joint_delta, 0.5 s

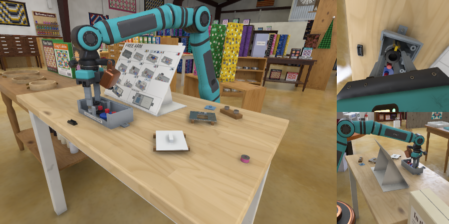R joints 16 18 88 0 74 -130, 805 -211 54, 0 0 -100, -91 -41 0, 45. Base. Camera 1200 398 277, -78 -52 -36, -56 82 4

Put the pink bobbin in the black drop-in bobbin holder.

R441471508500521564500 B500500500
